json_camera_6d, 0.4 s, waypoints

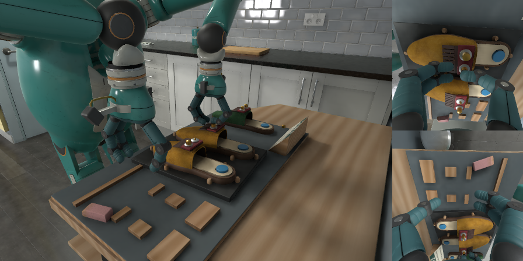R -106 58 462, 2 90 43, -83 -23 51, 60, tips 0 -39 138, 12 38 139, -12 38 139. L 39 -18 719, 0 91 42, 84 22 -49, 10, tips 0 13 124, 12 -15 131, -12 -15 131. Base. Camera 1192, 0 -90 -43
{"right": {"position": [-0.106, 0.058, 0.462], "rotation": [-0.554, 0.367, -0.747, -0.833, -0.226, 0.505], "gripper": 0.060, "thumb": [0.000, -0.039, 0.138], "index": [0.012, 0.038, 0.139], "middle": [-0.012, 0.038, 0.139]}, "left": {"position": [0.039, -0.018, 0.719], "rotation": [0.541, -0.352, 0.764, 0.841, 0.222, -0.494], "gripper": 0.010, "thumb": [0.000, 0.013, 0.124], "index": [0.012, -0.015, 0.131], "middle": [-0.012, -0.015, 0.131]}, "base": [0.000, 0.000, 0.000]}

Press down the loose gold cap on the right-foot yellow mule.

{"right": {"position": [-0.106, 0.057, 0.461], "rotation": [-0.545, 0.377, -0.749, -0.839, -0.228, 0.495], "gripper": 0.060, "thumb": [0.000, -0.039, 0.138], "index": [0.012, 0.038, 0.139], "middle": [-0.012, 0.038, 0.139]}, "left": {"position": [0.041, -0.027, 0.721], "rotation": [0.593, -0.345, 0.727, 0.805, 0.259, -0.534], "gripper": 0.020, "thumb": [0.000, 0.022, 0.136], "index": [0.012, -0.015, 0.131], "middle": [-0.012, -0.014, 0.130]}, "base": [0.000, 0.000, 0.000]}
